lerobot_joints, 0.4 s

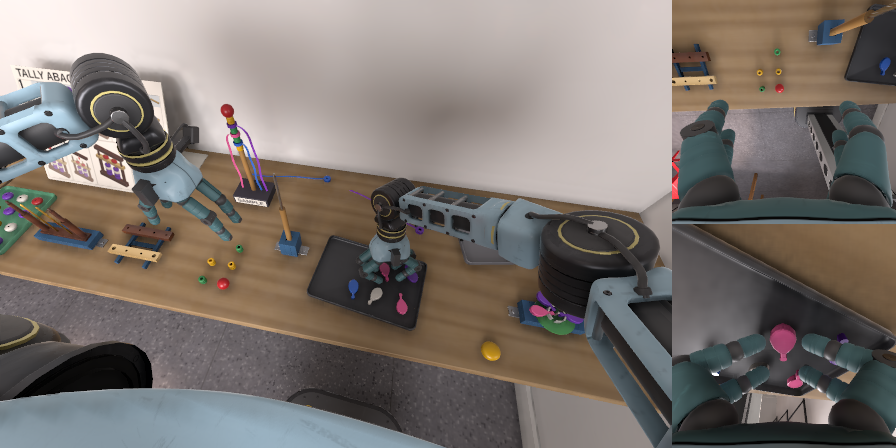R joints 74 1 -113 56 -80 77 -57, 434 -26 4, -29 -12 -95, 37 -93 0, 31, tips 19 -23 109, 19 23 109, -19 23 109, -19 -23 109. L joints 32 87 -27 132 -88 96 -47, 347 323 244, 0 0 -100, 0 -100 0, 112, tips 19 66 131, 19 -66 131, -19 -66 131, -19 66 131. Torso joints 734. Base. Camera 122 20 643, 56 14 -82, 24 -97 0
{"right_j1.pos": 74.3, "right_j2.pos": 1.2, "right_j3.pos": -113.1, "right_j4.pos": 56.2, "right_j5.pos": -80.1, "right_j6.pos": 76.8, "right_j7.pos": -56.8, "right_grip.pos": 27, "right_thumb_x.pos": 18.6, "right_thumb_y.pos": -23.3, "right_thumb_z.pos": 108.9, "right_index_x.pos": 18.6, "right_index_y.pos": 23.4, "right_index_z.pos": 109.0, "right_middle_x.pos": -18.6, "right_middle_y.pos": 22.7, "right_middle_z.pos": 109.1, "right_ring_x.pos": -18.6, "right_ring_y.pos": -22.7, "right_ring_z.pos": 109.0, "left_j1.pos": 32.3, "left_j2.pos": 87.1, "left_j3.pos": -26.8, "left_j4.pos": 131.9, "left_j5.pos": -88.1, "left_j6.pos": 95.7, "left_j7.pos": -46.6, "left_grip.pos": 100, "left_thumb_x.pos": 18.6, "left_thumb_y.pos": 66.1, "left_thumb_z.pos": 131.0, "left_index_x.pos": 18.6, "left_index_y.pos": -66.1, "left_index_z.pos": 131.0, "left_middle_x.pos": -18.6, "left_middle_y.pos": -66.1, "left_middle_z.pos": 131.0, "left_ring_x.pos": -18.6, "left_ring_y.pos": 66.2, "left_ring_z.pos": 131.0, "t1.pos": 734.2, "forward.pos": 0.0, "left.pos": 0.0, "turn_left.pos": 0.0}

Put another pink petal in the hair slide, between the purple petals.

{"right_j1.pos": 73.9, "right_j2.pos": 0.9, "right_j3.pos": -113.1, "right_j4.pos": 55.4, "right_j5.pos": -80.0, "right_j6.pos": 76.8, "right_j7.pos": -57.3, "right_grip.pos": 16, "right_thumb_x.pos": 18.6, "right_thumb_y.pos": -16.4, "right_thumb_z.pos": 108.7, "right_index_x.pos": 18.6, "right_index_y.pos": 16.5, "right_index_z.pos": 108.8, "right_middle_x.pos": -18.6, "right_middle_y.pos": 17.7, "right_middle_z.pos": 109.1, "right_ring_x.pos": -18.6, "right_ring_y.pos": -17.7, "right_ring_z.pos": 109.0, "left_j1.pos": 32.4, "left_j2.pos": 86.8, "left_j3.pos": -26.8, "left_j4.pos": 131.7, "left_j5.pos": -88.2, "left_j6.pos": 96.1, "left_j7.pos": -46.7, "left_grip.pos": 100, "left_thumb_x.pos": 18.6, "left_thumb_y.pos": 66.1, "left_thumb_z.pos": 131.0, "left_index_x.pos": 18.6, "left_index_y.pos": -66.1, "left_index_z.pos": 131.0, "left_middle_x.pos": -18.6, "left_middle_y.pos": -66.1, "left_middle_z.pos": 131.0, "left_ring_x.pos": -18.6, "left_ring_y.pos": 66.2, "left_ring_z.pos": 131.0, "t1.pos": 733.8, "forward.pos": -0.1, "left.pos": 0.0, "turn_left.pos": 0.0}
